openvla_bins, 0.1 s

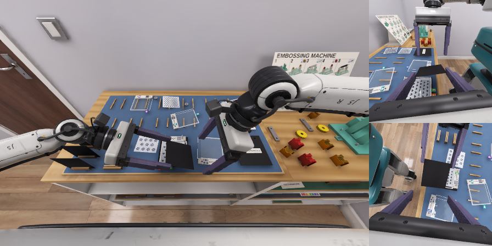R 67 97 405, -34 61 72, -4 -77 64, 114. L -59 96 415, 89 28 34, 7 67 -74, 99. Base. Head 0 50. Camera 1357, 0 -64 -77

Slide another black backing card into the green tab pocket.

128 129 129 127 128 129 227 133 129 127 135 134 127 188 128 128 128 128 128
